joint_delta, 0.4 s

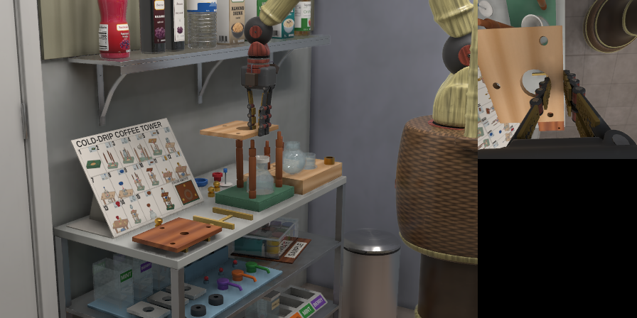R joints -15 22 20 97 1 40 -70, 582 147 258, 0 1 -100, -99 11 1, 23. Torso joints 275. Base. Camera -282 1963 657, 44 -87 -24, -89 -45 0

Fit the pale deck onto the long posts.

R589496513510491481429490 B500500500
